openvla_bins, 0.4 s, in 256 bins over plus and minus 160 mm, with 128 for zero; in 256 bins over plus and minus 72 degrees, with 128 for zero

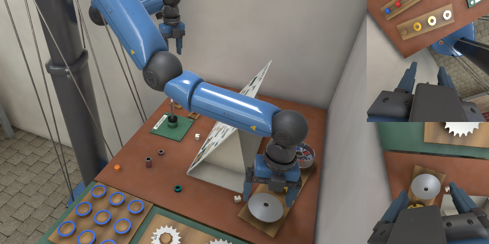R 210 188 730, -1 78 62, -99 -11 12, 94. L -46 -294 1227, 0 79 62, -90 27 -35, 49. Base. Camera 704, 1 -79 -62

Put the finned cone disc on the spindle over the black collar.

129 136 128 128 130 131 255 128 128 128 128 128 128 132 128 128 128
